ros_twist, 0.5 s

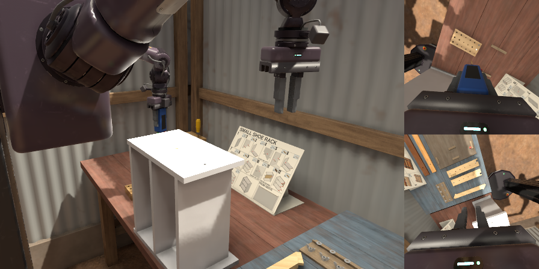R 447 -266 572, 0 1 -100, -97 25 0, 20. L 514 493 345, -2 0 -100, 93 37 -2, 42. Base. Camera -38 -684 711, 52 79 -31, 84 -55 1

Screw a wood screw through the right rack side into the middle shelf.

right_twist: {linear: {x: 0.000, y: 0.000, z: 0.000}, angular: {x: 0.00, y: 0.00, z: 0.00}}
right_gripper: {position: 0.020}
left_twist: {linear: {x: 0.017, y: 0.079, z: -0.192}, angular: {x: 0.03, y: 0.00, z: 0.60}}
left_gripper: {position: 0.032}
cmd_vel: {linear: {x: 0.000, y: 0.000}, angular: {z: 0.000}}
